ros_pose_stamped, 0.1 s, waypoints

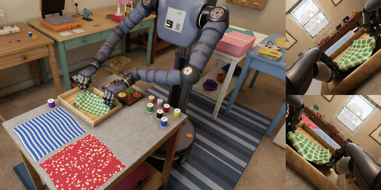R 599 -219 827, 46 15 -87, 83 27 48, 0, tips 15 45 122, 21 57 125, 4 57 124, -12 53 121, -27 55 109. L 582 -44 827, 47 -6 -88, -87 11 -48, 0, tips 16 -34 124, 24 -48 125, 5 -48 126, -13 -47 122, -28 -48 110. Base. Camera 1101 669 1525, -61 -53 -59, -69 72 7
right_pose: {position: {x: 0.5989, y: -0.2192, z: 0.8269}, orientation: {x: 0.568, y: 0.784, z: 0.204, w: 0.145}}
right_gripper: {position: 0.0000}
right_thumb: {thumb_x: 0.0153, thumb_y: 0.0447, thumb_z: 0.1224}
right_index: {index_x: 0.0214, index_y: 0.0566, index_z: 0.1251}
right_middle: {middle_x: 0.0044, middle_y: 0.0565, middle_z: 0.1244}
right_ring: {ring_x: -0.0124, ring_y: 0.0529, ring_z: 0.1213}
right_little: {little_x: -0.0272, little_y: 0.0548, little_z: 0.1093}
left_pose: {position: {x: 0.5823, y: -0.0441, z: 0.8270}, orientation: {x: -0.641, y: 0.727, z: -0.183, w: 0.164}}
left_gripper: {position: 0.0000}
left_thumb: {thumb_x: 0.0160, thumb_y: -0.0337, thumb_z: 0.1244}
left_index: {index_x: 0.0236, index_y: -0.0476, index_z: 0.1248}
left_middle: {middle_x: 0.0049, middle_y: -0.0484, middle_z: 0.1264}
left_ring: {ring_x: -0.0126, ring_y: -0.0471, ring_z: 0.1222}
left_little: {little_x: -0.0281, little_y: -0.0485, little_z: 0.1097}
base: {forward: 0.0000, left: 0.0000, turn_left: 0.000}

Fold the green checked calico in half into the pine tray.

right_pose: {position: {x: 0.5912, y: -0.2195, z: 0.8172}, orientation: {x: 0.569, y: 0.785, z: 0.198, w: 0.141}}
right_thumb: {thumb_x: 0.0170, thumb_y: 0.0581, thumb_z: 0.1164}
right_index: {index_x: 0.0205, index_y: 0.0468, index_z: 0.1212}
right_middle: {middle_x: 0.0039, middle_y: 0.0540, middle_z: 0.1232}
right_ring: {ring_x: -0.0124, ring_y: 0.0528, ring_z: 0.1213}
right_little: {little_x: -0.0273, little_y: 0.0547, little_z: 0.1093}
left_pose: {position: {x: 0.5743, y: -0.0448, z: 0.8172}, orientation: {x: -0.642, y: 0.728, z: -0.181, w: 0.159}}
left_thumb: {thumb_x: 0.0167, thumb_y: -0.0551, thumb_z: 0.1168}
left_index: {index_x: 0.0197, index_y: -0.0369, index_z: 0.1202}
left_middle: {middle_x: 0.0050, middle_y: -0.0406, middle_z: 0.1224}
left_ring: {ring_x: -0.0126, ring_y: -0.0473, ring_z: 0.1220}
left_little: {little_x: -0.0280, little_y: -0.0485, little_z: 0.1097}
base: {forward: 0.0000, left: 0.0000, turn_left: 0.001}
